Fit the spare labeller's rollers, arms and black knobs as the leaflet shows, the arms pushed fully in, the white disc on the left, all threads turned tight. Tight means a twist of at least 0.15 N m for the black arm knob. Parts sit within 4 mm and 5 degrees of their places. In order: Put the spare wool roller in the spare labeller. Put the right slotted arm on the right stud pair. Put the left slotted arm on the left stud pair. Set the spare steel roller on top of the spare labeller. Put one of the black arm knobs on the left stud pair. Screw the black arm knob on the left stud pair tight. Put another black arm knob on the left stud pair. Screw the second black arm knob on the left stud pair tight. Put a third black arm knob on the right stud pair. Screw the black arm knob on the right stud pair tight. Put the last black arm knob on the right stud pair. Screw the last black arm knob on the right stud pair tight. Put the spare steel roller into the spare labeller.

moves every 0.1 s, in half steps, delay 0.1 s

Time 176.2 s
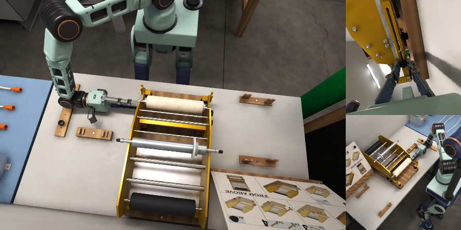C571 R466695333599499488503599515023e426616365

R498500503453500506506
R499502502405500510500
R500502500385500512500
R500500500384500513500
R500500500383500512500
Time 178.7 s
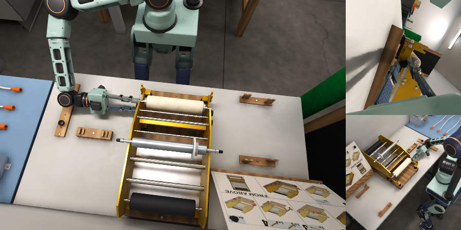C571 R466695333599500488507422562028e404642410

R499502497615500488500
R499502497616500489500
R498502499618500490500
R498502499618500490490e517456451
R498502499618498490500
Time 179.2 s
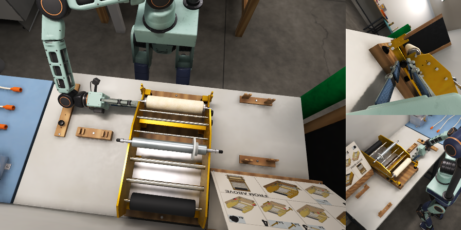C571 R466694334599498488493410456023e408627395

R498504499618498490500
R498504499618498490500
R498504499615498491500e525472454
R497504501620496492500
R497504501620496492500
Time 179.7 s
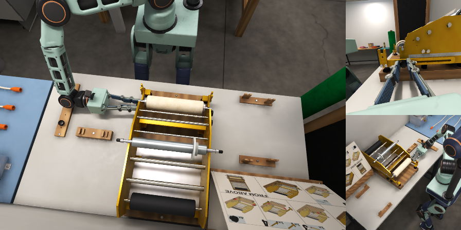C571 R466694333599498487487500401023e414620382

R497504501618496490500
R499504502612498489500
R497502501584500492500
R500500500462500504500
hold
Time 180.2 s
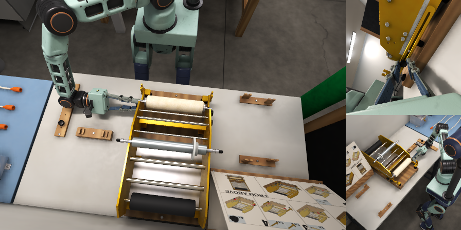C571 R466695333599499488493575435023e419617375

hold
hold
hold
R498500499535500497500
R498500499575498494500
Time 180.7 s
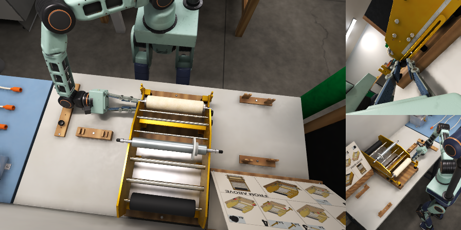C571 R466695333599499488491556418023e418617376

R498500499591498492500
R500500500589500491500
R500500500558500495500
R500500500521500497500
hold
